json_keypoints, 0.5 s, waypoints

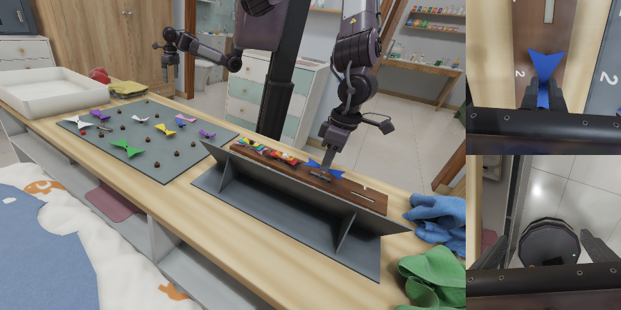R 441 -110 836, 0 0 -100, -26 -96 0, 110. L -123 643 845, 0 0 -100, 59 81 0, 14. Base. Camera 184 1130 1157, -9 -84 -53, -99 3 12
{"right": {"points": [441.6, -110.0, 955.6, 458.6, -47.3, 835.6, 424.4, -172.7, 835.7]}, "left": {"points": [-122.9, 643.6, 964.8, -112.8, 657.3, 844.8, -133.0, 629.6, 844.8]}, "base": [0.0, 0.0, 0.000]}

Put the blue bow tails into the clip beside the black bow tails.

{"right": {"points": [441.9, -109.9, 955.4, 458.8, -47.3, 835.3, 424.6, -172.7, 835.5]}, "left": {"points": [-121.7, 644.6, 956.3, -113.7, 656.0, 836.3, -130.2, 632.9, 836.3]}, "base": [0.0, -0.3, 0.000]}
